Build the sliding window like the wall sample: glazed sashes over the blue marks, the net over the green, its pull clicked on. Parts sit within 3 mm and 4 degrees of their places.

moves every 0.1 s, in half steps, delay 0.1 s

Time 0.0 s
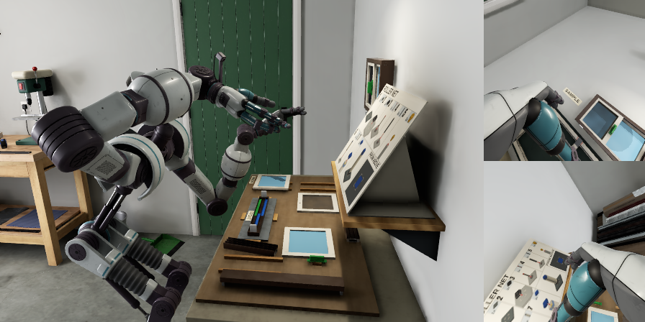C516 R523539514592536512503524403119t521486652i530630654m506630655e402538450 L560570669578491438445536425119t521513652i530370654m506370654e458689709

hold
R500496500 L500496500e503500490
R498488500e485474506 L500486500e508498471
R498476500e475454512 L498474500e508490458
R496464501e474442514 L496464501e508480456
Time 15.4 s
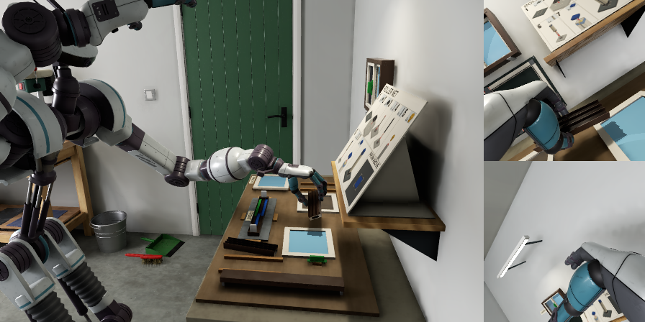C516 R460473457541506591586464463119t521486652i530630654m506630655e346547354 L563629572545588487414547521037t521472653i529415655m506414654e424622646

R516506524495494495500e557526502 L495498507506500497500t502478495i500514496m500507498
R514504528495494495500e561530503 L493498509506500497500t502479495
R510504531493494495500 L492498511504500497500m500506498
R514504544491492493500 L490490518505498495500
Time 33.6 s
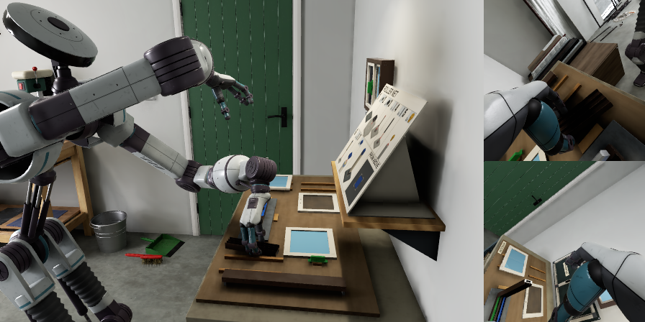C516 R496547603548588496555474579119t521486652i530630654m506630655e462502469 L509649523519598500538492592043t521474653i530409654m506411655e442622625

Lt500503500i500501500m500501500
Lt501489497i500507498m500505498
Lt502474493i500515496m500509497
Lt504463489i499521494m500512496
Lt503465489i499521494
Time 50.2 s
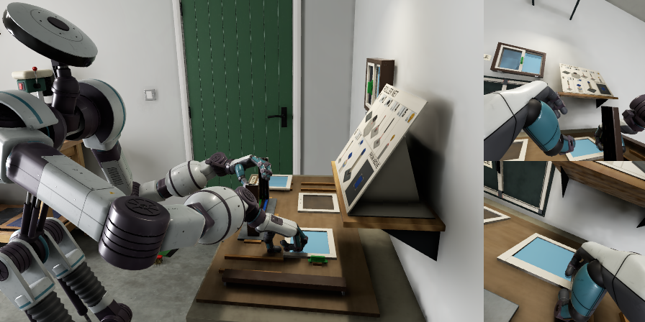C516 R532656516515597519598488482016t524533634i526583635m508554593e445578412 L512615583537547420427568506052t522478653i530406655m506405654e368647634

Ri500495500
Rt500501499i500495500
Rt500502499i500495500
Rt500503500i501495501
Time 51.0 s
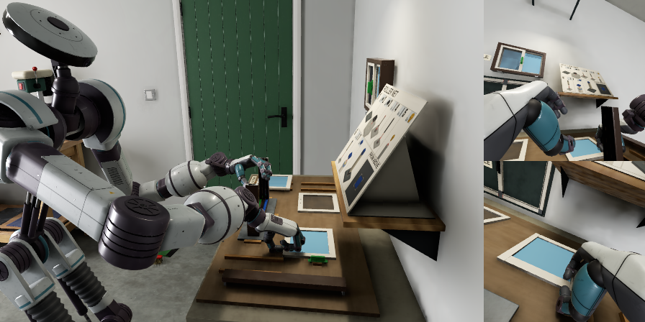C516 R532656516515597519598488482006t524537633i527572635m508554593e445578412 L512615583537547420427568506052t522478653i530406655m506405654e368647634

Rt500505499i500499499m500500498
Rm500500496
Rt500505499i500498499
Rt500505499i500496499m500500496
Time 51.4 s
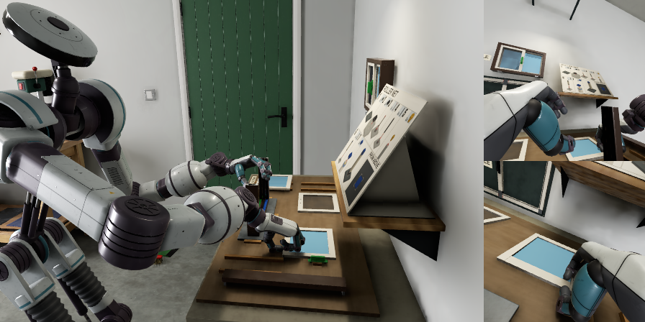C516 R532656516515597519598488482006t524538633i527573635m508554590e445578412 L512615583537547420427568506052t522478653i530406655m506405654e368647634

Ri501495498m500500496
Rt501506498i501494498m500500496
hold
R500500500500500502500t501508497i501493497m500500497
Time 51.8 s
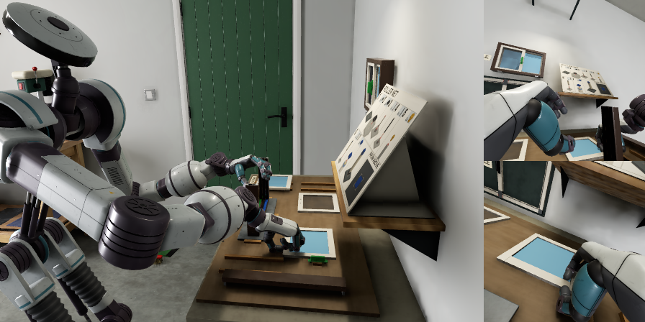C516 R532656516515597519598488482005t524538633i527573635m508554585e445578412 L512615583537547420427568506052t522478653i530406655m506405654e368647634

R498496502501500506500
R496490503501500510500m500500496 L502502498
R496486503502500514500t500505498i501495498
R494480501502500516500m500501497 L501502496
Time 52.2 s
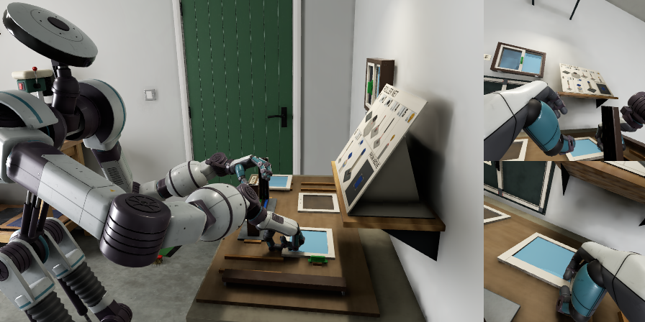C516 R531654517507598520598497482005t524538634i527573636m508554581e446575412 L512616583537547420427568506052t522478653i530406655m506405654e368648634

R490472501503500520500t500506497i501494497m500501498 L503504493
R486466502503500524500t500507497i501493496m500501498 L503506492
R482464503504500528500t501508497 L504506487
R482462503504500530500t501509497i502491496 L506508485
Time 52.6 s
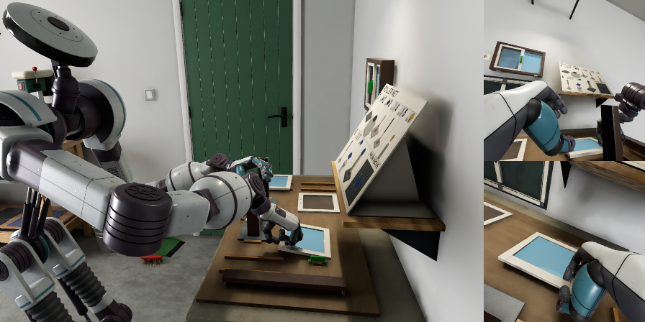C516 R528648517492597523598512482006t524538634i527573636m508555579e448569412 L513617581537547420427568506052t522478653i530406655m506405654e369648633

R482462503504498530500t501510496 L508510485
R482462503504498528500 L508512483
R482464503504500528500i501491495 L509512480
R482466503504500530500 L509512479
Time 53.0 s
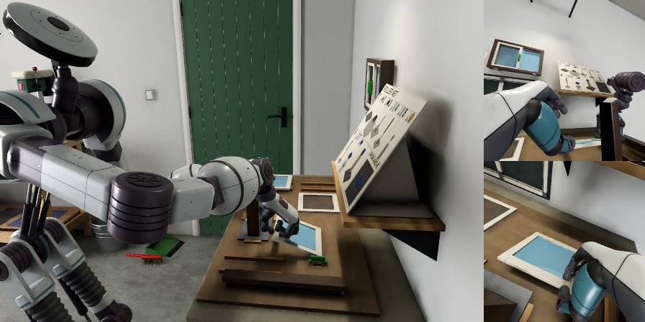C516 R523640518472592526593533483006t524538634i527572636m508556579e450564413 L515619577537547420427568506052t522478653i530406655m506405654e370649631

R482468503504500530500 L511512478
R484468502504498530500 L511514476
R484470502504498530500 L510514474
R486470502504500528500 L512516474
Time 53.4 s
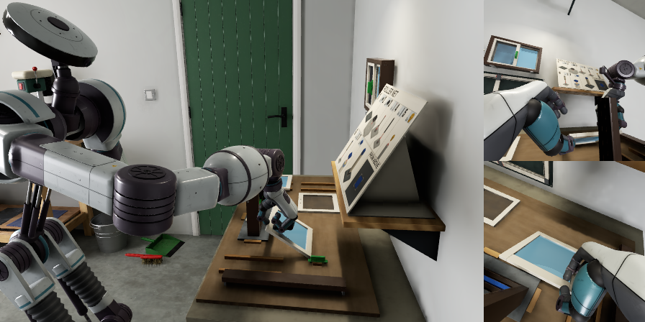C516 R518633519452583529583553485006t524538634i527572636m508556579e452561415 L517622572537547420427568506052t522478653i530406655m506405654e372650628

R488474502504500526500 L512516474500502500500
R488478502503498524500 L511514476
R490484503503498518500 L508510483
R494490501500500512500 L504506487
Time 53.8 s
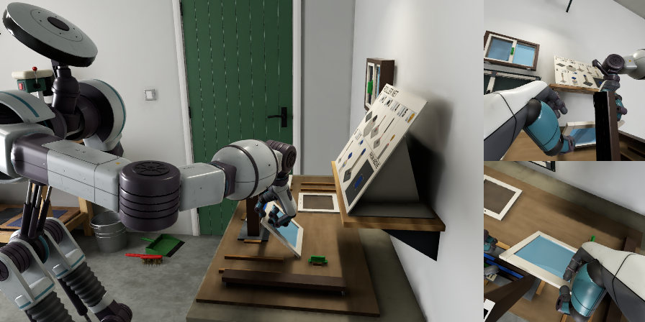C516 R515628519439573531573567486006t525538634i527572636m508556579e454561418 L520625567537547420427568506052t522478653i530406655m506405654e375652625

R498496500499500508500 L501504494
R500498500
hold
hold
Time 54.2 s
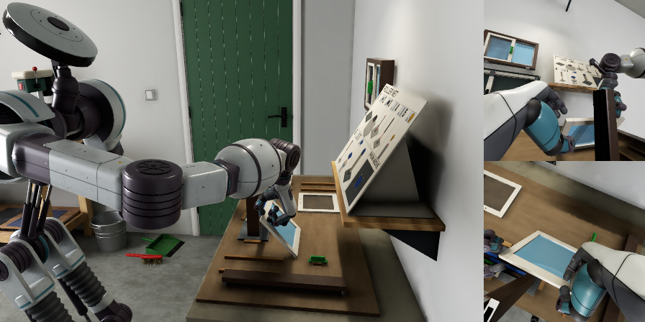C516 R515627519437571531571569486006t524538634i527572636m508556579e454561419 L520626566537547420427568506052t522478653i530406655m506405654e375652624

L516508496497504496500
L529516490497506492500
L533522477497506494500
L530522469497504496500
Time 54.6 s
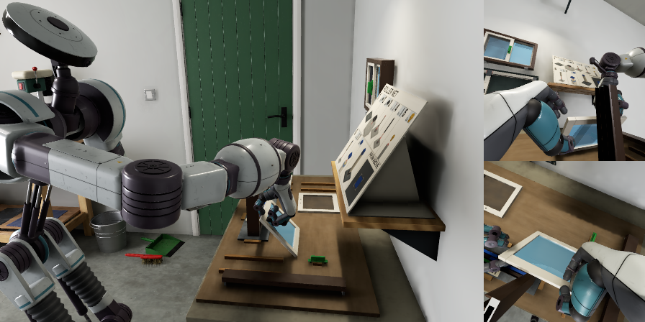C516 R515627519437571531571569486006t524538634i527572636m508556579e454561419 L526629563535544417430571508052t522478653i530406655m506405654e380653620

L523522464
L517520461
L513518466
L512516472
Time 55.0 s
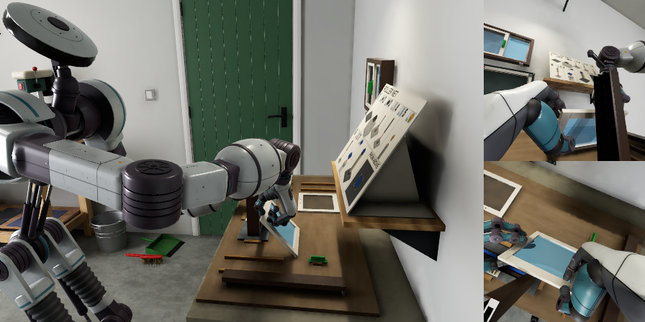C516 R514627519437571531571569486006t524538634i527572636m508556579e454561419 L529633556535544417430571508052t522478653i530406655m506405654e384655613

L508510483
hold
hold
hold
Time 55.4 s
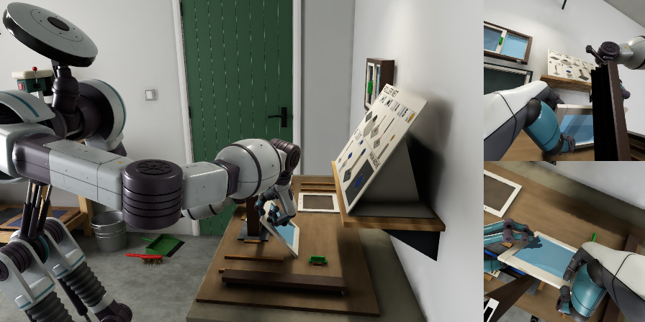C516 R515627519437571531571569486006t524538634i527572636m508556579e454561419 L530634554535544417430571508052t522478653i530406655m506405654e385655612

hold
Lt500498500i500502500m500502500
Lt500495500i500505500m500505500
Lm500505500
Lt500495500i500505500m500505500
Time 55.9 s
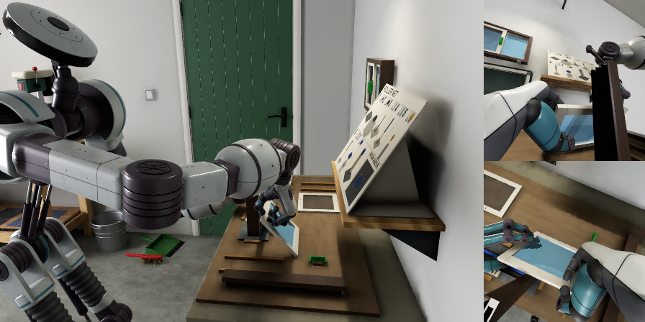C516 R515627519437571531571569486006t524538634i527572636m508556579e454561419 L530634554535544417430571508045t522475653i530410655m506409654e385655612

Lt500496500i500505500m500505500
Lt500496500i500505500m500505500
Lt500496500i500505500m500505500
Lt500496500i500505500m500505500
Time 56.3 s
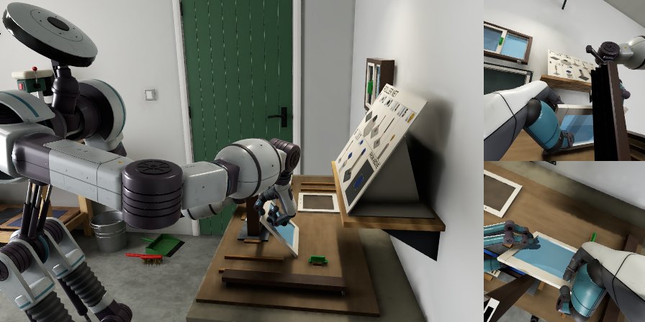C516 R515627519437571531571569486006t524538634i527572636m508556579e454561419 L530634554535544417430571508034t522470653i530416655m506415654e385655612

Lt500496500i500505500m500505500
Lt499495500i500505500m500505500
Lt499495500i500505500m500505500
Lt500495500i500505500m500505500
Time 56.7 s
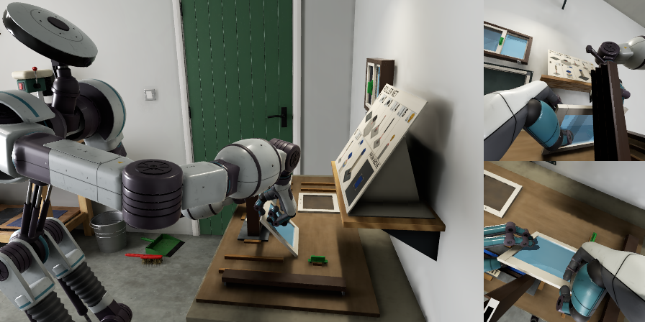C516 R515627519437571531571569486006t524538634i527572636m508556579e454561419 L530634554535544417430571508023t521465653i530422655m506422655e385655612

Lt500495500i500505500m500505500
Lt500495500i500505500m500505500
Lt500495500i500505500m500505500
Lt500495500i500505500m500505500
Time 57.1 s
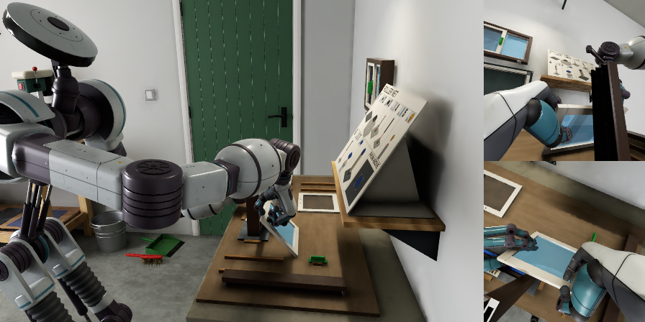C516 R515627519437571531571569486006t524538634i527573636m508556579e454561419 L530634554535544417430571508010t521459654i530429655m506428655e385655612

Lt500499500i500506500m500505500
Li500506500m500505500
Lt500497499i500501499m500500499
Lt501488497i500505498m500502499
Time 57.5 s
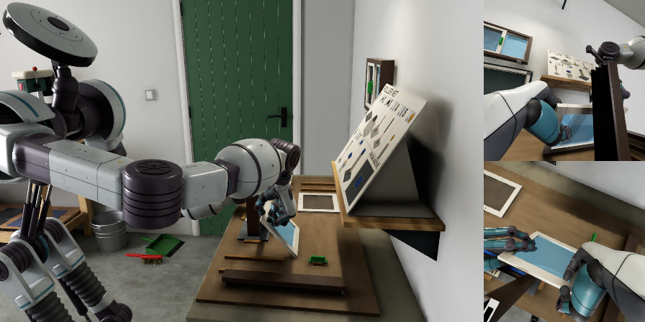C516 R515627519437571531571569486006t524538634i527573636m508556579e454561419 L530634554535544417430571508004t521458654i530434655m506433654e385655612

Lt502477492i499511494m500505497
Lt504468486i499518491m501509495
Lt504468486i499521490m501510495
hold
Li500521490
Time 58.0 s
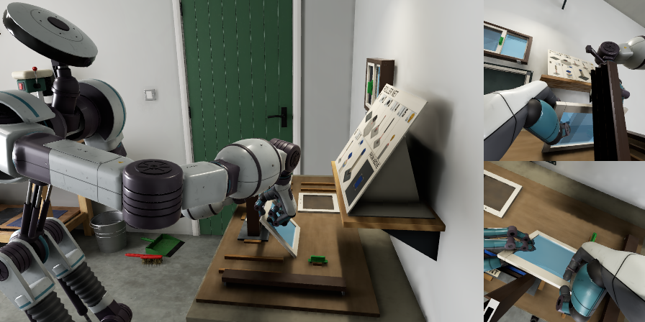C516 R515627519437571531571569486006t524538634i527573636m508556579e454561419 L530634554535544417430571508000t522452652i531435654m506434653e385655612

Rt500507497i502493496
Rt500502499i501497499
Rt500499500i500501500
hold
Rt500498500i499502500
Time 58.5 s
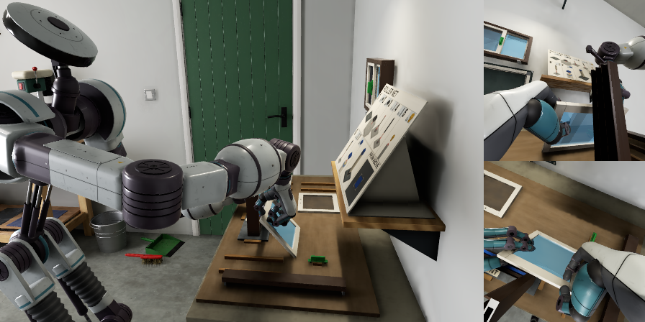C516 R515627519437571531571569486006t524538634i527573636m508556579e454561419 L530634554535544417430571508000t522452652i530435654m506434654e385655612

Rt500497500i499504500m500499503
Rt500495500i499508500m500500507
Rt500492501i499510499m500500507
Rt500491501i499510499m500500508
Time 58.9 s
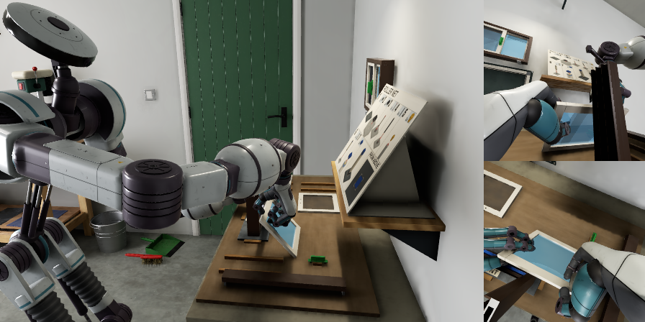C516 R515627519437571531571569486017t524531634i526582636m508555586e454561419 L530634554535544417430571508000t522452652i530435654m506434653e385655612

Rt500495499m500500507
Rt500499499m500499506
Rt500502499
R502498500
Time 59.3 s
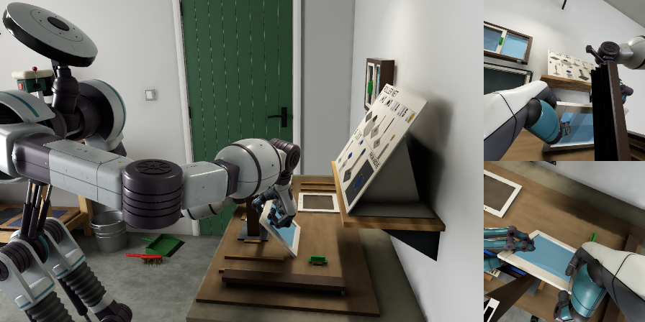C516 R515627519437571531571569486022t524528633i525587635m508554592e454561419 L530634554535544417430571508000t522452652i530435654m506434653e385655612

R511486494 L500498500
R523474489
R530464486 L500492500500500502500
R534462483 L502484500501500506500
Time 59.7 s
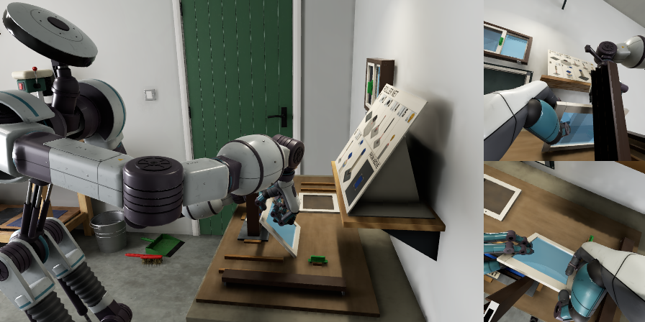C516 R519622517437571531571569486021t524529633i525587635m508554593e455558420 L530634554535544417430571508000t522452652i530435654m506434653e385655613

R540456482 L506462499504500516500
R542454480 L506442499507502523500
R534460483 L501426504511504523500
R523472489 L495420507519506520500e555454571
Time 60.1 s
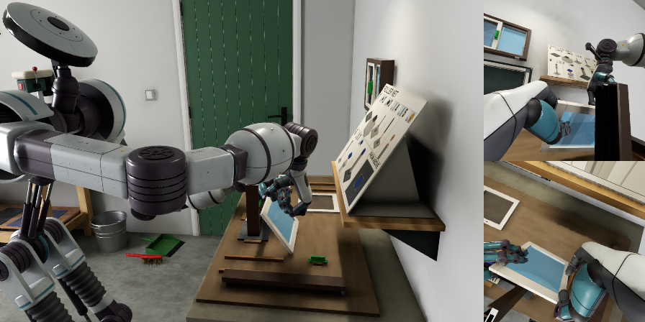C516 R527613513437571531571569486021t524529633i525587635m508554593e457553423 L531623554527553419421560513000t521452652i530435654m506434654e392648626

R513486494 L489414508527508516500
L485408508530510514500
R500502500 L489404510534512513500
L495400507534512513500
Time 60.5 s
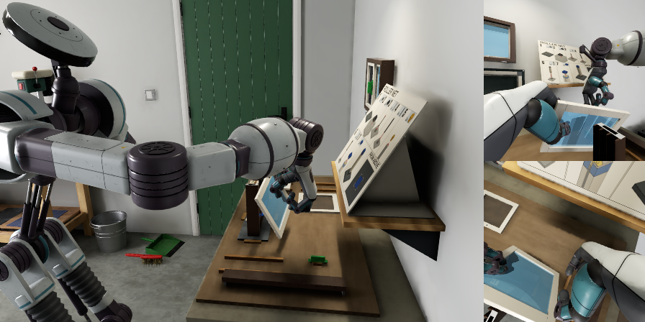C516 R529611512437571531571569486021t524529633i525587635m508554593e457552424 L528604556515572432416546530000t521452652i530435654m506434653e408634642

L503398506534512511500e608412537
L508398503532514510500e613418510
L514398500529512508500e611414500
L520404499529510506500e607408497
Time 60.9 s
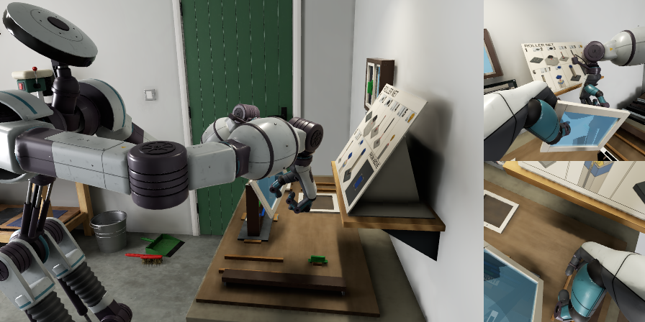C516 R529611512437571531571569486021t524529633i525587635m508554593e457552424 L529583557504587451417530547000t521452652i530435654m506434653e432615646

L526406498529510504500
L534408495527510502500
L540408496528508500500
L548410495532506497500
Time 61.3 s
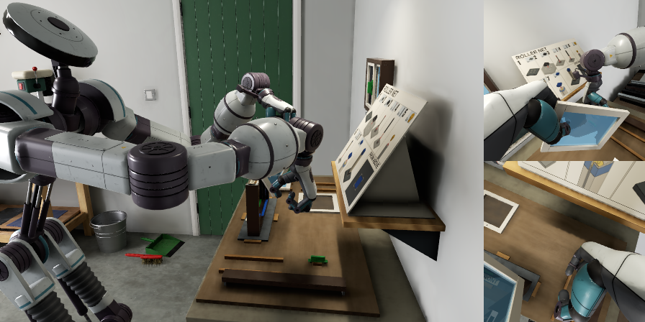C516 R529611513437571531571569486021t524529633i525587635m508554593e457552424 L537561558499597474420515558000t521452652i530435654m506434653e453594643

L552420497534502495500
L544446500535496489500
L531476506534492485500
L514506512532490483500
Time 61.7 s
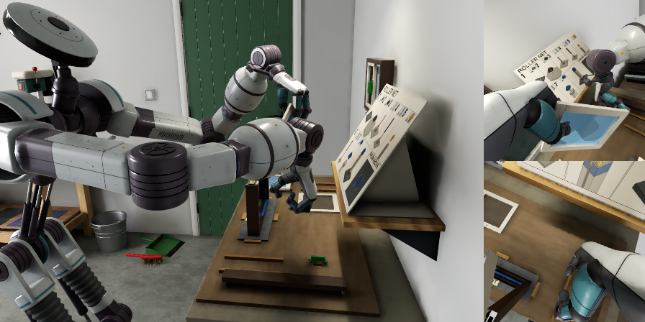C516 R529611512437571531571569486021t524529633i525587635m508554593e457552423 L545552558505600497419506559000t521452652i530435654m506434654e466576637

L499532518532486483500
L485550524530484484500
L473560526530484484500
L465570527530484486500
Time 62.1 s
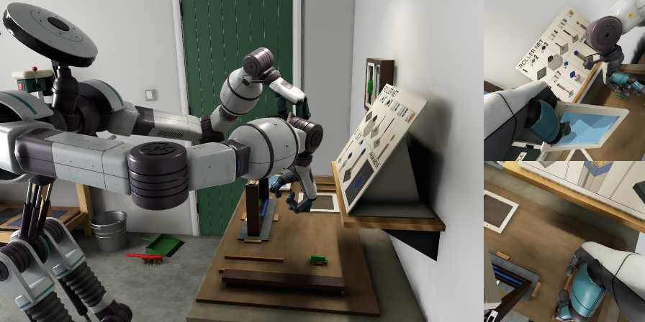C516 R529611513437571531571569486021t524529633i525587635m508554593e457552423 L543561564516596521414503550000t521452652i530435654m506434654e462577642

L458578528530482486500
L452584531530482486500
L446588532531482488500
L444588532529482490500
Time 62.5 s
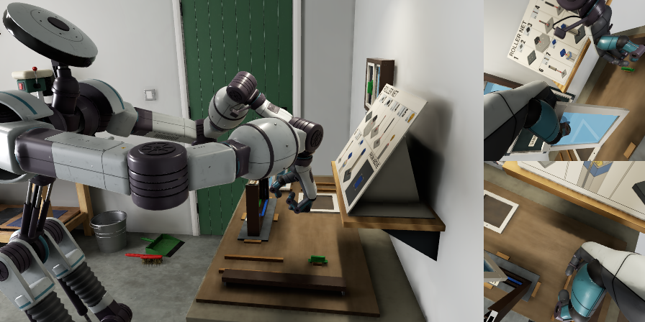C516 R529611512437571531571569486021t524529633i525587635m508554593e457552423 L533579572522587545408503539000t521452652i530435654m506434654e454583650

L444584532527482490500
L447578528525484490500
L451570525521486493500e476516516
L460558520518488495500e481512511
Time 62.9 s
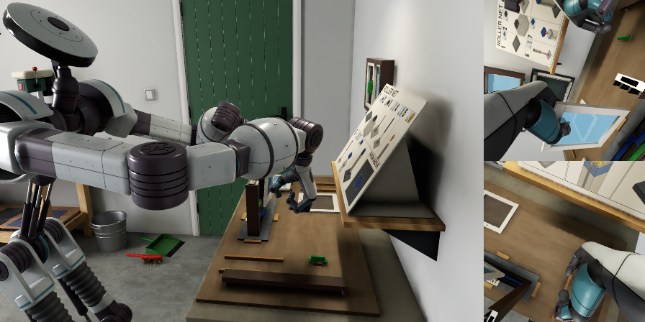C516 R529611513437571531571569486021t524529633i525587635m508554593e457552423 L522596579522575562404504528000t521452652i530435654m506434654e446588655

L468544517516490496500t505471487i499522489m500510494
L477532511512492496500
L487522508
L495510505504498499500
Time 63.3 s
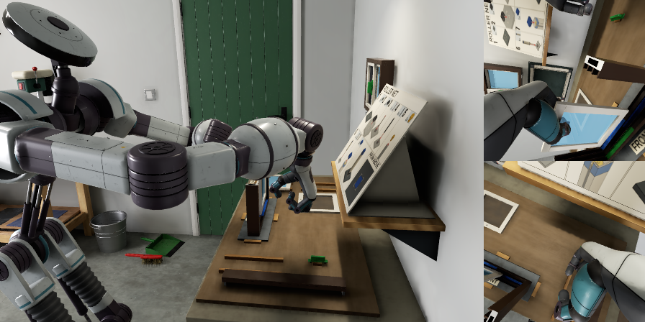C516 R529611512437571531571569486021t524529633i525587635m508554593e457552424 L517603583520569569403505523000t522452652i530435654m506434653e444590656

L496506503
L498502498502498500500
L498500500
hold
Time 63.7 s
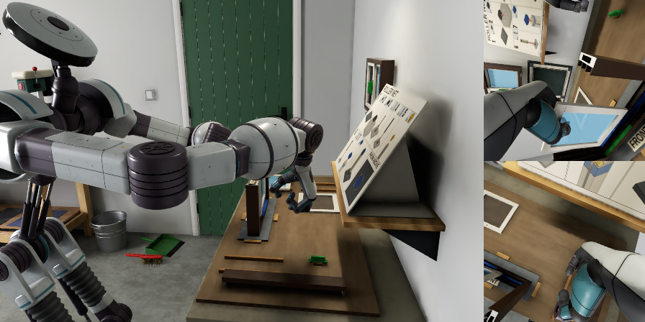C516 R529611512437571531571569486021t524529633i525587635m508554593e457552424 L516604583520568570403505522000t522452652i530435654m505434653e444590656

L500500500
hold
hold
L501496510498502500500
L503494520496502499500
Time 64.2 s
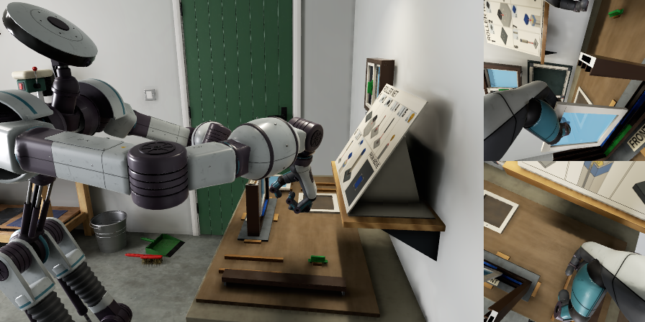C516 R529611512437571531571569486021t524529633i525587635m508554593e457552424 L516604583520569570403505522000t522452652i530435654m505434653e443590657

L504494528496502499500
L506496525496502499500
L505502520
L502510512
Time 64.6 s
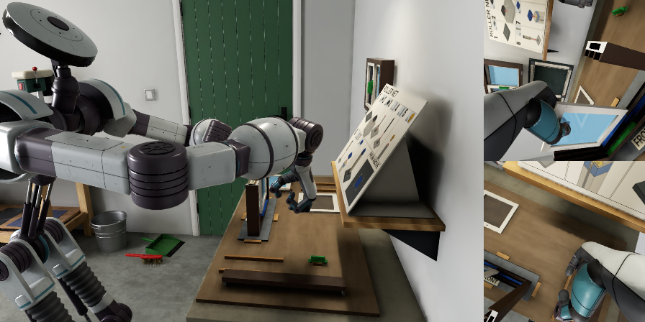C516 R529611513437571531571569486021t524529633i525587635m508554593e457552424 L517603588521571568403507524000t522452652i530435654m505434653e439588662

L501508506
L500502502
hold
hold
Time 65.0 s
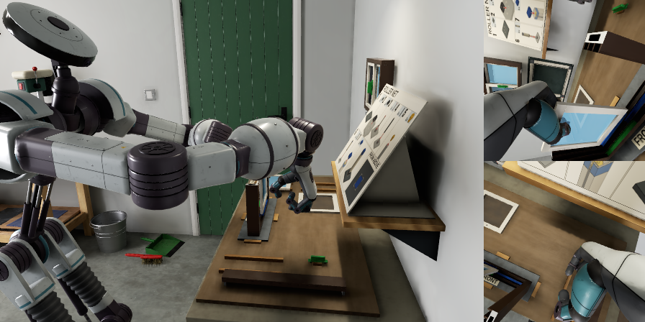C516 R529611512437571531571569486021t524529633i525587635m508554593e457552423 L518605590521571568403507524000t522452652i530435654m505434653e438588663

L500500500
L500504500500500498500
L500508502
L501510504
L501510504
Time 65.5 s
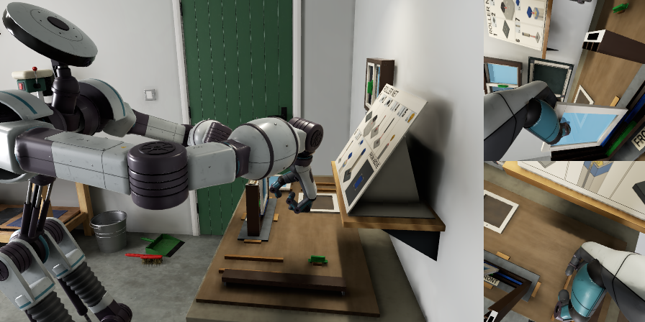C516 R529611512437571531571569486021t524529633i525587635m508554593e457552424 L518606590522571567403508524000t522452652i530435654m505434653e437588664

L501510504
L501508506
L501504508
L501500510
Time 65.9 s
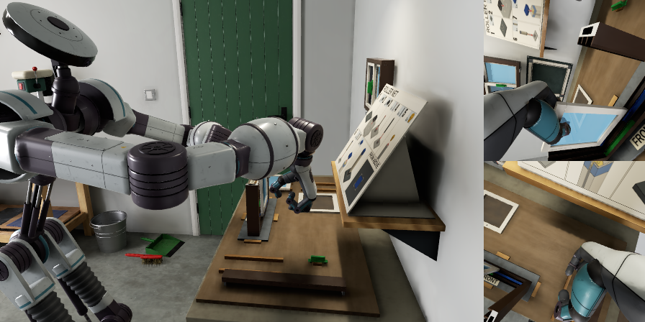C516 R529611512437571531571569486021t524529633i525587635m508554593e457552424 L518608591522571567403507524000t522452652i530435654m505434653e435588665

L502498512
L502500512498500500500
L502500512
L501500510498500500500e494486513
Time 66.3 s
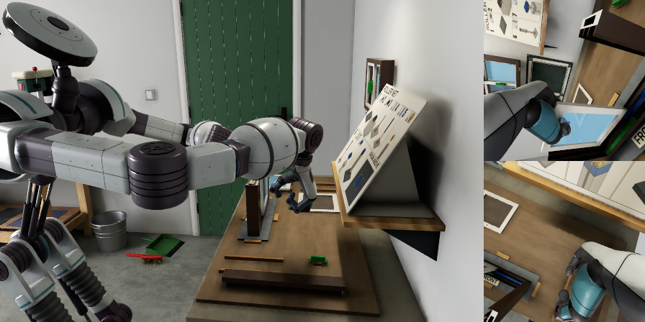C516 R529611512437571531571569486021t524529633i525587635m508554593e457552424 L518608594522571567403508523000t522452652i530435654m505434653e433587667

L501502510496500501500e492486513
L501502510494500501500
L501502510494500501500
L501502510494500501500
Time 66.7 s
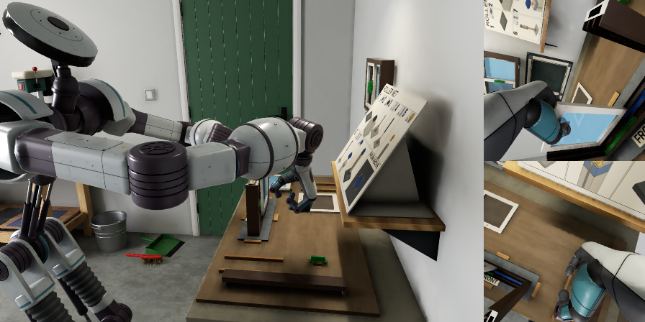C516 R529611512437571531571569486021t524529633i525587635m508554593e457552424 L519609596521573564403508523000t522452652i530435654m505434653e431585669

L501506510496500501500
L501506506496500501500
Lt504471487
hold
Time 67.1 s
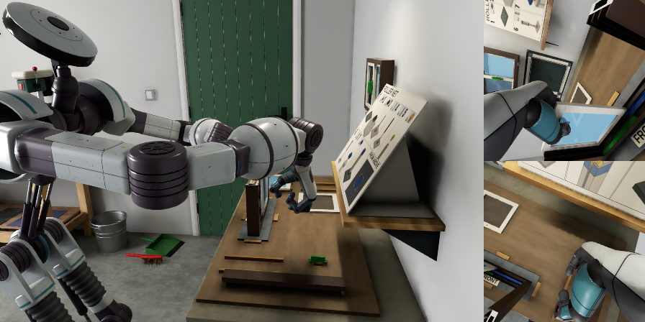C516 R529611512437571531571569486021t524529633i525587635m508554593e457552424 L519610597521576562403508523000t521452652i530435654m505434653e430584671

R500500500
hold
Lt502485495i500512495m501505498
Lt501500500i500501500m500501500
Lt500501500i500499500m500499500
hold
Lt500500499i500499499m500499499
